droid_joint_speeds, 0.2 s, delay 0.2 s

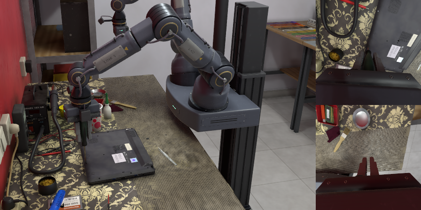R joints 0 3 -23 111 -20 60 -13, 341 -378 233, 0 0 -100, 0 -100 0, 8. L joints 10 45 3 75 -26 59 -71, 566 301 125, 0 1 -100, -97 -24 -1, 26. Torso joints 497. Base. Camera 588 1452 747, -22 -89 -41, -97 23 1

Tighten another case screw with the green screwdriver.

[0.00, 0.00, 0.00, 0.00, 0.00, 0.00, 0.00, 0.92, 0.24, 0.02, 0.40, 0.05, -0.34, 0.06, -1.87, 1.00, 0.000, 0.000, 0.000, 0.00]
